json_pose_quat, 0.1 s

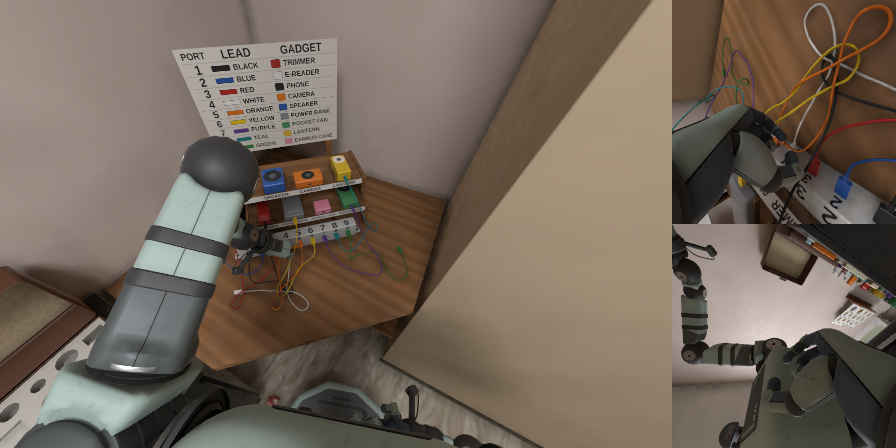R 150 -53 982, 33 26 91, -35 93 -14, 14, tips 15 21 91, 14 58 92, 6 36 62, -9 34 55. L 501 257 882, 40 38 -84, -17 93 34, 8, tips 14 -24 90, 15 -54 92, 5 -36 63, -8 -34 55. Base. Head 9 50. Camera 128 11 1513, 63 10 -77, 15 -99 0
{"right": {"position": [0.150, -0.053, 0.982], "rotation": [0.964, -0.102, 0.188, 0.161], "gripper": 0.014, "thumb": [0.015, 0.021, 0.091], "index": [0.014, 0.058, 0.092], "middle": [0.006, 0.036, 0.062], "ring": [-0.009, 0.034, 0.055]}, "left": {"position": [0.501, 0.257, 0.882], "rotation": [0.217, -0.044, 0.957, 0.187], "gripper": 0.008, "thumb": [0.014, -0.024, 0.090], "index": [0.015, -0.054, 0.092], "middle": [0.005, -0.036, 0.063], "ring": [-0.008, -0.034, 0.055]}, "base": [0.000, 0.000, 0.000], "head": [0.154, 0.875]}

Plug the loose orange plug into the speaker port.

{"right": {"position": [0.151, -0.053, 0.982], "thumb": [0.015, 0.020, 0.091], "index": [0.014, 0.057, 0.092], "middle": [0.006, 0.037, 0.062], "ring": [-0.009, 0.034, 0.054]}, "left": {"position": [0.510, 0.264, 0.854], "rotation": [0.217, -0.044, 0.957, 0.186], "gripper": 0.007, "thumb": [0.014, -0.025, 0.091], "index": [0.015, -0.054, 0.091], "middle": [0.005, -0.036, 0.062]}}
